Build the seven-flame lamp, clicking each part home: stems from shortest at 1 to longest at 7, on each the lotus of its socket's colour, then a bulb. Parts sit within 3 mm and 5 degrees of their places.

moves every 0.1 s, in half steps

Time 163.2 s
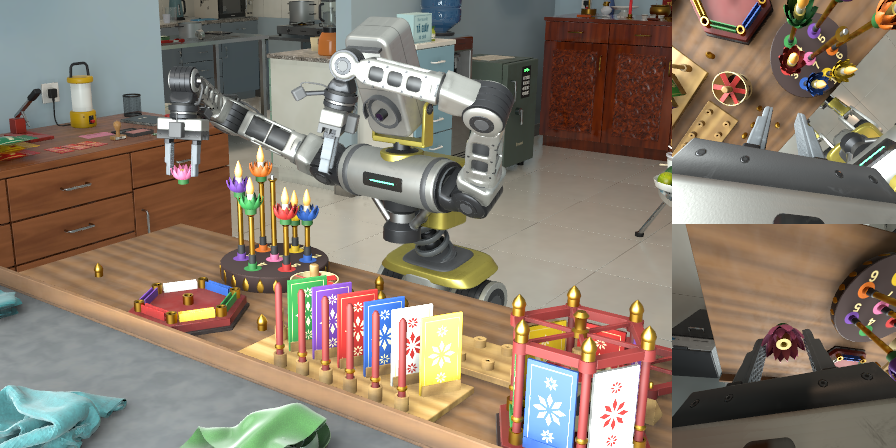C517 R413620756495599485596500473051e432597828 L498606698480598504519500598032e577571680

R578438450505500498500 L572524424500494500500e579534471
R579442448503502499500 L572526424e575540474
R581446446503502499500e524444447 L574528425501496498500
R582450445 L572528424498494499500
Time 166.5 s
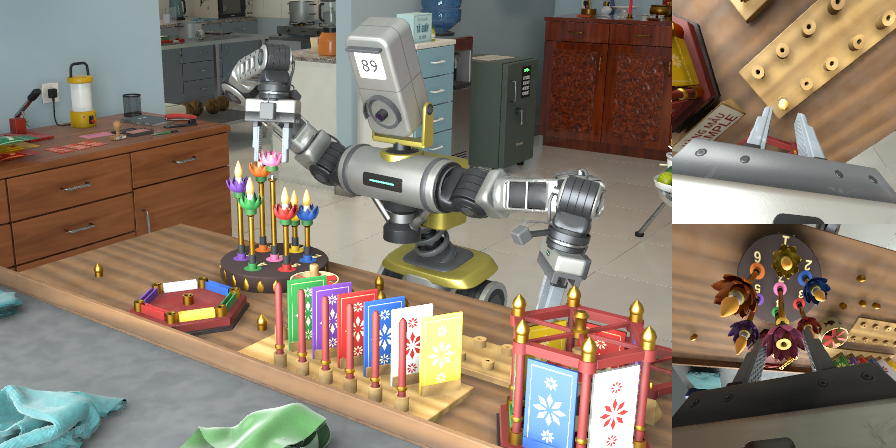C517 R466606721495598480597500475051e445574796 L589648602479598500500500600032e619612669

R501526498
R500524500
R500522500
R500524500
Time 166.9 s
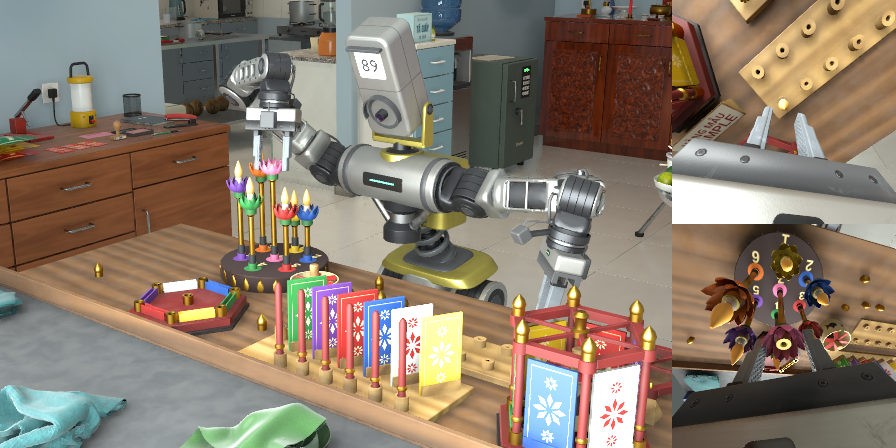C517 R467610721495598479597500475051e443575797 L589648602479598500500500600032e619612669

R500532500502500501500
R498538499
R498536499
hold
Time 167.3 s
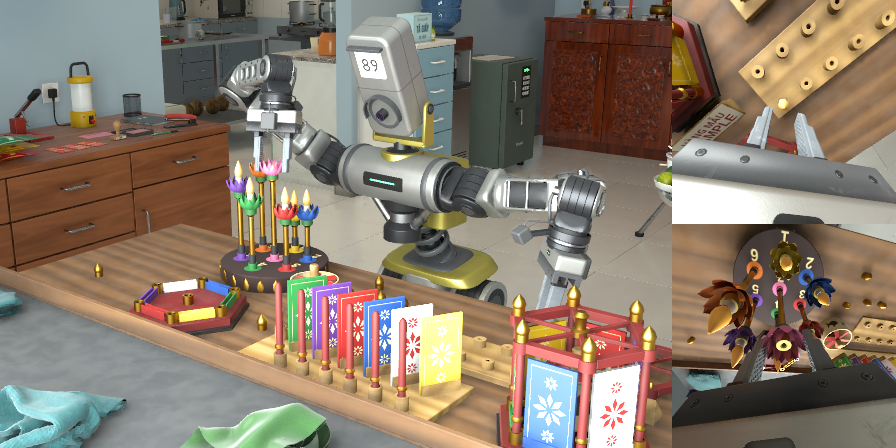C517 R467611721494597478596500474051e443576797 L589648602479598500500500600032e619612669

hold
L492524497
R500528500 L486544497
R500516500 L488550498
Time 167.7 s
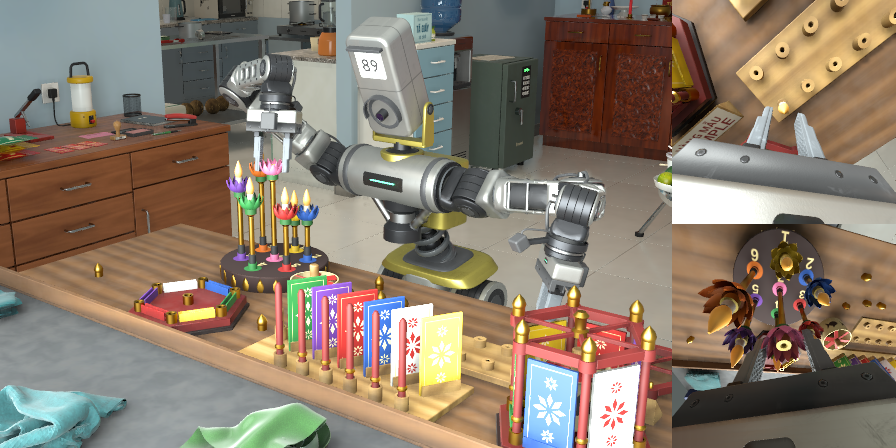C517 R467611721494597478597500474051e443576797 L588653602479598500500500600032e619613669

R500504500 L490540498
R500502500 L494524500
L496510499
hold
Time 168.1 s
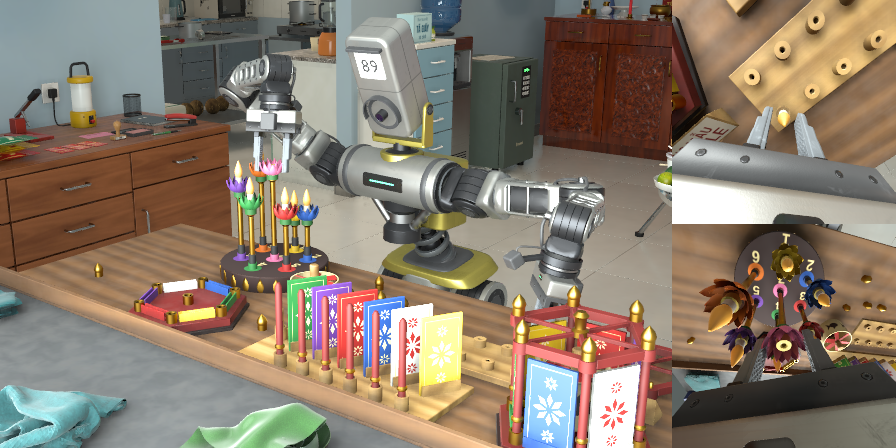C517 R466611721494598479597500475051e443576797 L586658601479598500500500600032e620615669

L500502500
hold
R501502498500500500516 L500500500500500500468
hold
L500500500
